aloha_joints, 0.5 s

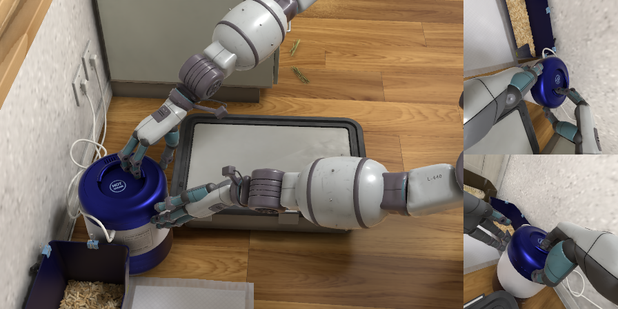R joints 54 55 -19 82 39 -25 22, 834 -586 248, 28 -1 -96, 96 -10 28, 54, tips 22 23 153, 29 96 155, 5 99 154. L joints 99 -13 -91 42 -90 11 -90, 804 -501 271, -14 -99 -10, -71 3 71, 35, tips 72 -128 91, 37 -177 119, 6 -190 125. Torso joints 27. Camera 1369 351 1396, -45 -53 -72, -76 65 -1
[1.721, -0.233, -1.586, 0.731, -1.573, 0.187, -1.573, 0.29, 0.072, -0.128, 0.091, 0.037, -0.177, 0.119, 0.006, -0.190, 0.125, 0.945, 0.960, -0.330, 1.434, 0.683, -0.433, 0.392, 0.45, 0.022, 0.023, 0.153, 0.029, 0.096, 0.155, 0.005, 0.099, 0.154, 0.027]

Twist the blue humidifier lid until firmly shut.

[1.664, -0.256, -1.446, 0.687, -1.434, 0.256, -1.870, 0.27, 0.072, -0.128, 0.091, 0.037, -0.175, 0.121, 0.005, -0.186, 0.129, 0.948, 0.935, -0.322, 1.432, 0.656, -0.470, 0.417, 0.33, 0.025, 0.064, 0.141, 0.029, 0.062, 0.146, 0.006, 0.080, 0.151, 0.026]
